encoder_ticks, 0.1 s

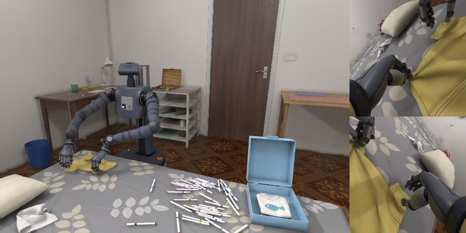R joints 57 24 -71 70 51 -45 14, 665 -82 45, 5 2 -100, 85 52 5, 33, tips 15 23 124, 21 71 126, 4 71 125, -12 72 121, -28 73 109. L joints 58 36 -83 90 29 -50 55, 607 124 33, 9 0 -100, -96 27 -8, 0, tips 14 -63 114, 21 -47 122, 3 -53 123, -12 -50 122, -27 -52 109. Torso joints 374. Base. Camera 1508 1233 791, -84 -46 -28, -48 88 0
2700,2325,1245,2839,2629,1537,2211,33,15,23,124,21,71,126,4,71,125,-12,72,121,-28,73,109,2705,2460,1103,3073,2374,1484,2679,0,14,-63,114,21,-47,122,3,-53,123,-12,-50,122,-27,-52,109,374,0,0,2048

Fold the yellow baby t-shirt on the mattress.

2697,2328,1246,2845,2620,1534,2223,33,15,23,124,21,71,126,4,71,125,-12,72,121,-28,74,109,2704,2460,1103,3073,2373,1484,2679,0,20,-77,104,19,-34,115,4,-45,119,-12,-50,122,-27,-52,109,374,0,0,2048
